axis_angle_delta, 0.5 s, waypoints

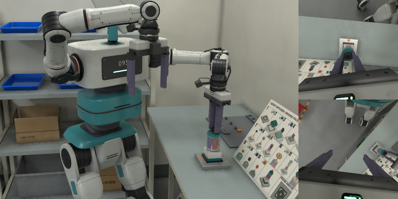R 431 -93 1166, 0 0 -100, 0 100 0, 128. L 458 241 941, 0 0 -100, -96 29 0, 33. Base. Camera 1350 -830 1514, -74 60 -31, 62 78 1

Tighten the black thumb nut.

right position: 0.0 0.0 0.0
left position: 0.0 0.0 0.0; rotation: 0.00 0.00 1.00 39.2; gripper: 1.6
base: 0.0 0.0 0.0
